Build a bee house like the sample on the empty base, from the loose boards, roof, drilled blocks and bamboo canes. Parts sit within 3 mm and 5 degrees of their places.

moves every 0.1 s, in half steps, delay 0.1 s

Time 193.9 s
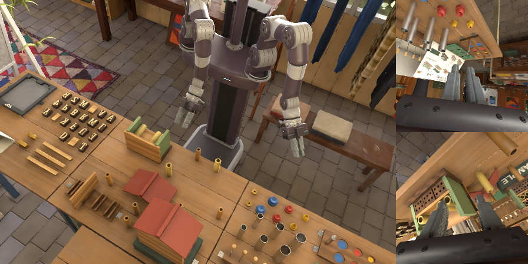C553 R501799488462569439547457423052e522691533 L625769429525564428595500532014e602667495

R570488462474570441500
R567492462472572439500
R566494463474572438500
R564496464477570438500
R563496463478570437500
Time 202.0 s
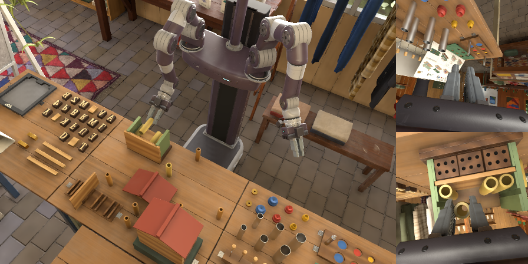C553 R458809497459550424588500453028e477712534 L624769429525564428595500532014e601667496

R501550502
R501538502
R501520504
R501506504500500500510
hold
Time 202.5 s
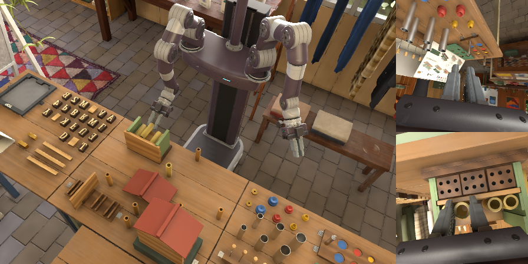C553 R458817497458549424588500452039e478721532 L624769429525564428595500532014e601667496

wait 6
R500498503
hold
hold
R500498503
hold
hold
hold
hold
hold
R507498515
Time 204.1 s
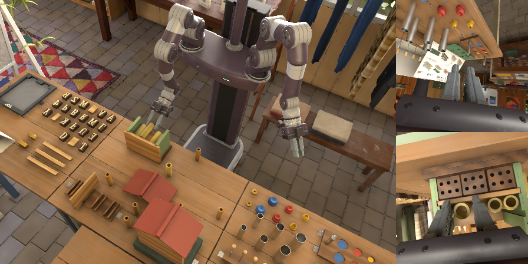C553 R458817497458550424588500452038e478721532 L624769429525564428595500532014e601667496

R515498530
R517498535
R516500534
R508500522
hold
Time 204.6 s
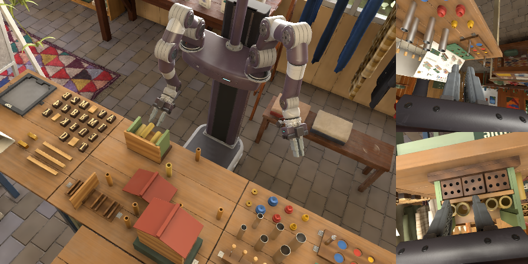C553 R462817504458550424588500452038e478722534 L624769429525564428595500532014e601667496

hold
R498498501500500500474
hold
hold
R501500502
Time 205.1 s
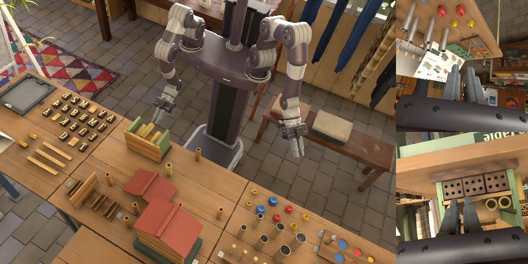C553 R462817504458550424588500452012e478722534 L624769429525564428595500532014e601667496

R500500500
R494498490
R488498479
R487498475
R488500476
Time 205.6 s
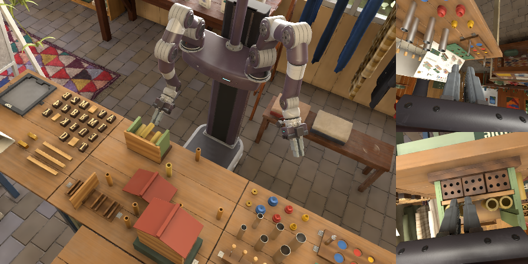C553 R460817501458550424588500452012e478722533 L624769429525564428595500532014e601667496

R486498478
R489498481
R494498490
hold
R500498503
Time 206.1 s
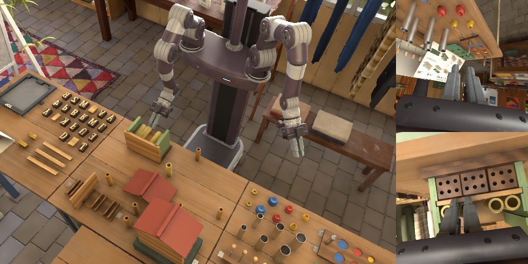C553 R458817496458550424588500452012e477721532 L624769429525564428595500532014e601667496

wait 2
R511488522
R521472540500500497540
R524452540500502494500
R519438529501506492500
R514448514499506490500
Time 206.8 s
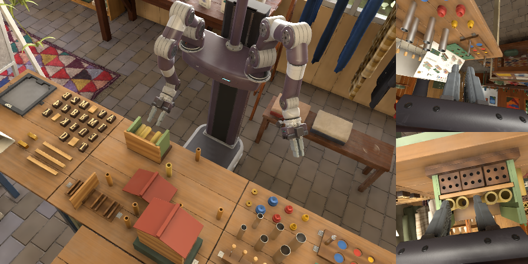C553 R462810503459551425587498451052e479712534 L624769429525564428595500532014e601667496

R508462504498508488500
R510456497494514481500
R518442490491520471500
R529428475482532457500
R538420458474544444500
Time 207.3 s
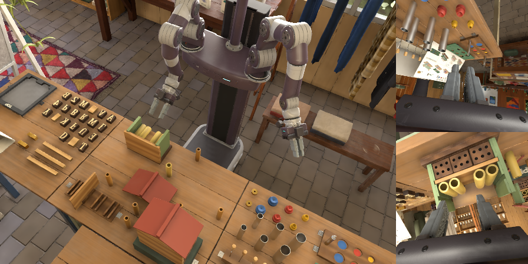C553 R466797502459556428578480441052e487694535 L624769429525564428595500532014e601667496

R543428445466550435500
R544442437465554430500
R540460435463556429500
R535472436465558430500
R532482436465558430500
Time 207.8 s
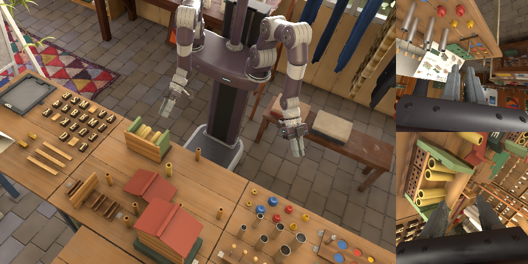C553 R476782487459558430516429432052e502680536 L624769429525564428595500532014e601667496

R531490437468558431500
R528498440469558432500
R526506441470560431500
R525514440470560431500
R523520441472560432500
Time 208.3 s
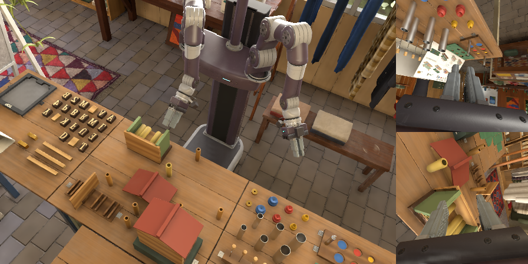C553 R484782469460564435438428467052e508682532 L624769429525564428595500532014e601667496

R521530441473564431500
R516538442474562433500
R512546446478558437500
R507548455483550446500
R503540469489538462500
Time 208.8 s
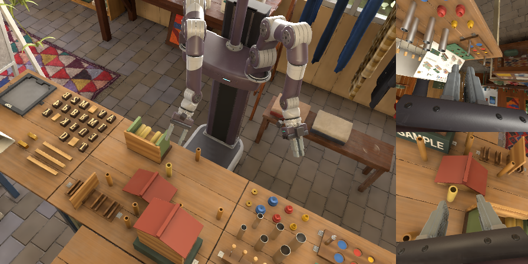C553 R488792453465573441406476526052e508693524 L624769429525564428595500532014e601667496

R499532480492526475500
R497528487494518484500
R495528488495514488500
R494536487497510490500
R493542485498508491500
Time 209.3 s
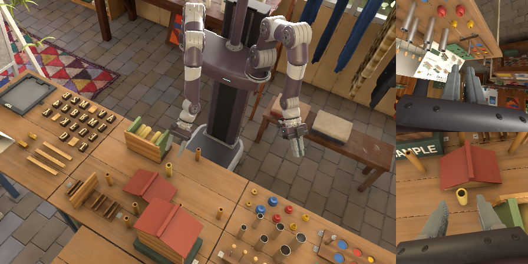C553 R488801447468576444411497546052e507701519 L624769429525564428595500532014e601667496

R495530491
R499510498499502498500
R500498503
hold
hold
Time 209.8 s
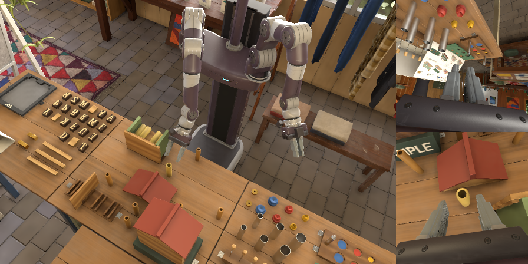C553 R488806445469577444413500549052e507705518 L624769429525564428595500532014e601667496

hold
R488514489
R479530476
R477540470
R482538473
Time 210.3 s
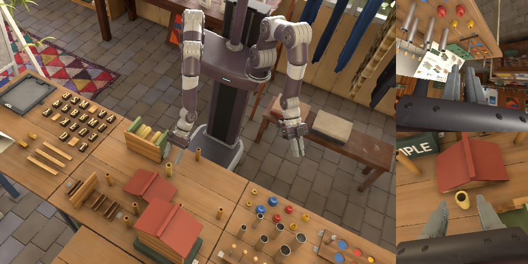C553 R485811442469577444413500549052e505712514 L624769429525564428595500532014e601667496

R489526483
R495510494
hold
hold
hold
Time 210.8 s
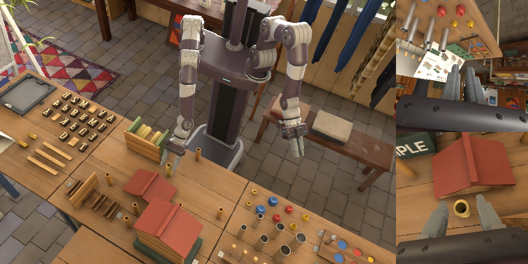C553 R483815438469577444413500549052e504716513 L624769429525564428595500532014e601667496

R498498501500500500467
hold
R500498503
hold
hold
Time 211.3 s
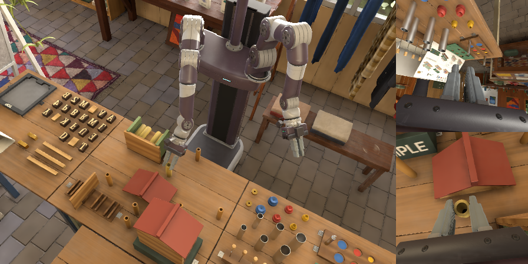C553 R483815438468577444413500549028e504716513 L624769429525564428595500532014e601667496

hold
R500472503
R500442503
R500408500
R500390503501498502500
R498398504502496506500
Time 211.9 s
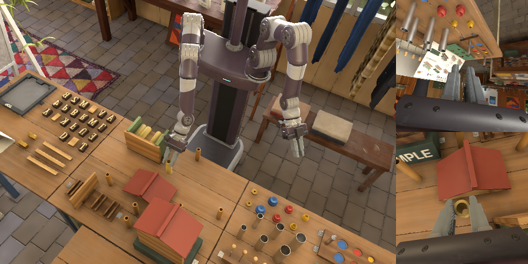C553 R483802438469576444413500549028e504701515 L624769429525564428595500532014e601667496

R497426505502494509500
R497450505502490512500
R496460508503486516500
R494454521508478528500
R492444533512466542500
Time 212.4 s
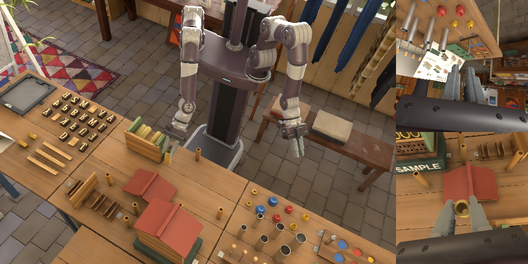C553 R483786439466574442409489540028e505689519 L624769429525564428595500532014e601667496

R489440549518454555500
R485442563527446566500
R484452568531444571500
R484462568532442572500
R484472568534442571500
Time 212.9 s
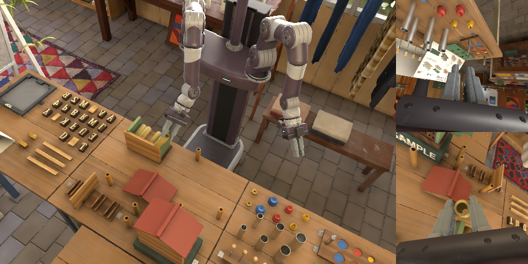C553 R480772453455565439422438491028e507676528 L624769429525564428595500532014e601667496

R486478570537440571500
R486484570537442571500
R486488570538440570500
R485494573538440570500
R485498575540440569500
